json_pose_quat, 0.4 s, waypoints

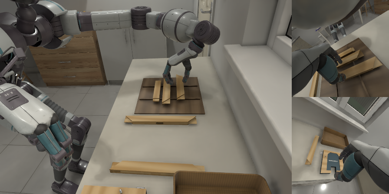R 586 -465 225, 0 0 -100, 97 -25 0, 54, tips 21 21 153, 30 95 155, 6 96 155. L 775 156 78, 0 -1 -100, 96 27 -1, 44, tips 21 -26 153, 29 -90 155, 5 -90 155. Camera 902 -680 548, -28 78 -55, 96 28 -9
{"right": {"position": [0.586, -0.465, 0.225], "rotation": [0.001, 0.791, 0.612, -0.001], "gripper": 0.054, "thumb": [0.021, 0.021, 0.153], "index": [0.030, 0.095, 0.155], "middle": [0.006, 0.096, 0.155]}, "left": {"position": [0.775, 0.156, 0.078], "rotation": [0.003, 0.603, 0.798, -0.006], "gripper": 0.044, "thumb": [0.021, -0.026, 0.153], "index": [0.029, -0.090, 0.155], "middle": [0.005, -0.090, 0.155]}}

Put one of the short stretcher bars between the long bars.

{"right": {"thumb": [0.022, 0.020, 0.153], "index": [0.030, 0.094, 0.155]}, "left": {"position": [0.780, 0.185, 0.071], "rotation": [0.000, 0.638, 0.770, -0.002], "thumb": [0.021, -0.025, 0.153], "index": [0.029, -0.089, 0.155], "middle": [0.005, -0.091, 0.155]}}
